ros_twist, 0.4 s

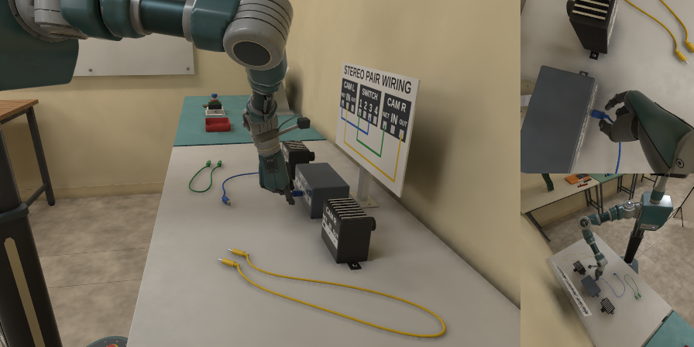R 490 -353 57, 70 13 -70, -58 -47 -66, 3, tips 21 46 122, 21 88 126, 5 40 64, -10 38 58, -21 38 54. Base. Camera -256 -862 463, 72 59 -37, 64 -77 0

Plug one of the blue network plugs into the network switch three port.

twist: {linear: {x: -0.001, y: 0.012, z: -0.008}, angular: {x: -0.34, y: 0.28, z: -0.14}}
gripper: {position: 0.003}
thumb: {thumb_x: 0.000, thumb_y: 0.000, thumb_z: 0.000}
index: {index_x: 0.000, index_y: 0.000, index_z: 0.000}
middle: {middle_x: 0.000, middle_y: 0.000, middle_z: 0.000}
ring: {ring_x: 0.000, ring_y: 0.000, ring_z: 0.000}
little: {little_x: 0.000, little_y: 0.000, little_z: 0.000}
cmd_vel: {linear: {x: 0.000, y: 0.000}, angular: {z: 0.000}}
